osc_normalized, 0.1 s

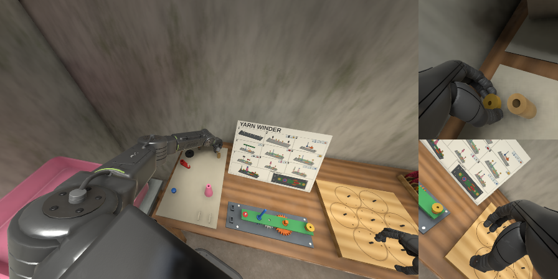R 402 -370 211, 0 0 -100, 91 42 0, 48, tips 13 9 105, 20 70 105, 6 70 105, -9 34 55, -18 33 50. L 643 272 23, 0 0 -100, -99 16 0, 22, tips 13 -20 105, 20 -53 105, 5 -56 105, -8 -34 50, -18 -33 45. Base. Camera 124 38 699, 61 34 -72, 49 -87 0

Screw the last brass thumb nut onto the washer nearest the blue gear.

[0.000, 0.000, 0.000, 0.000, 0.000, 0.000, -0.19, 0.000, 0.000, 0.000, 0.000, 0.000, 0.000, 0.000, 0.000, 0.000, 0.000, 0.000, 0.000, 0.000, 0.000, 0.000, 0.000, -0.001, 0.032, 0.000, 0.000, 0.000, 0.82, 0.000, 0.000, 0.000, 0.000, 0.000, 0.000, 0.000, 0.000, 0.000, 0.000, -0.003, -0.007, -0.001, -0.004, -0.007, 0.000, 0.000, 0.000]
